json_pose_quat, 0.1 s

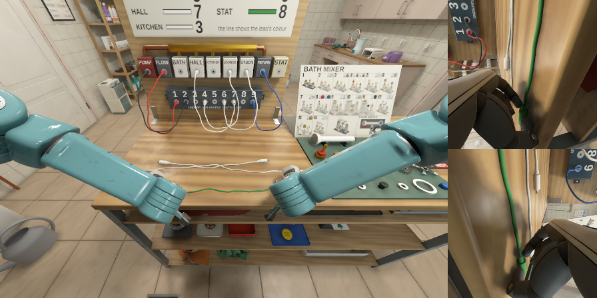R 480 -256 2, 6 -71 -70, 100 6 3, 11, tips 17 28 106, 17 66 108, 7 44 74. L 452 249 2, -2 71 -70, -100 -5 -3, 11, tips 17 -28 106, 17 -66 108, 7 -43 74. Base. Head 0 41. Camera 198 0 413, 75 0 -66, 0 -100 0
{"right": {"position": [0.480, -0.256, 0.002], "rotation": [0.289, 0.637, 0.668, -0.254], "gripper": 0.011, "thumb": [0.017, 0.028, 0.106], "index": [0.017, 0.066, 0.108], "middle": [0.007, 0.044, 0.074]}, "left": {"position": [0.452, 0.249, 0.002], "rotation": [0.272, -0.674, 0.631, 0.271], "gripper": 0.011, "thumb": [0.017, -0.028, 0.106], "index": [0.017, -0.066, 0.108], "middle": [0.007, -0.043, 0.074]}, "base": [0.000, 0.000, 0.000], "head": [0.001, 0.722]}

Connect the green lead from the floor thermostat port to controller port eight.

{"right": {"position": [0.479, -0.256, -0.002], "rotation": [0.288, 0.637, 0.668, -0.253], "gripper": 0.004, "thumb": [0.017, 0.033, 0.106], "index": [0.017, 0.061, 0.108]}, "left": {"position": [0.452, 0.249, -0.001], "rotation": [0.272, -0.674, 0.632, 0.270], "gripper": 0.004, "thumb": [0.018, -0.033, 0.107], "index": [0.018, -0.061, 0.108], "middle": [0.007, -0.044, 0.073]}}
